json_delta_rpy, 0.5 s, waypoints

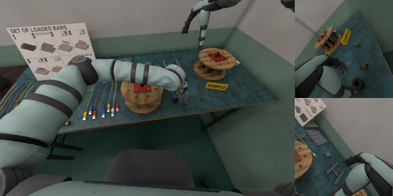R 509 -131 332, 0 0 -100, 94 34 0, 81, tips 13 -11 103, 20 89 104, 6 90 105. L 450 -144 74, 1 0 -100, -70 72 0, 46, tips 13 -10 105, 20 -69 105, 5 -69 105. Base. Head 3 49. Camera 140 3 498, 55 4 -83, 5 -100 -1

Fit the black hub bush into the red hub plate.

{"right": {"position": {"x": -0.5, "y": -0.1, "z": 0.2}, "thumb": {"thumb_x": 0.0, "thumb_y": -0.2, "thumb_z": 0.4}, "index": {"index_x": -0.4, "index_y": -0.6, "index_z": 0.3}, "middle": {"middle_x": -0.1, "middle_y": -0.5, "middle_z": -0.4}}, "left": {"position": {"x": 0.2, "y": 2.4, "z": -43.8}, "grip": 0.58, "thumb": {"thumb_x": 0.2, "thumb_y": 0.6, "thumb_z": 0.1}, "index": {"index_x": 0.0, "index_y": 0.2, "index_z": 0.0}, "middle": {"middle_x": 0.0, "middle_y": 0.9, "middle_z": -0.5}}, "base": {"forward": 0.0, "left": 0.1, "turn_left": 0.0}}
